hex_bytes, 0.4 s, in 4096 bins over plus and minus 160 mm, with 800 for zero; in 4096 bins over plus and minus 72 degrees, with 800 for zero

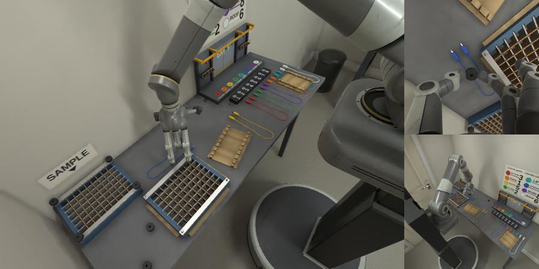R -139 656 524, 0 100 -3, 11 -3 -99, 22, tips 0 -24 175, 30 95 176, 0 22 177, -30 95 176. Base. Camera 1556, -6 77 64, 100 7 0

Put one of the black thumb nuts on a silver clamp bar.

98D98F8AC7F98145B4F34800800800800800800800800800800800800800800800
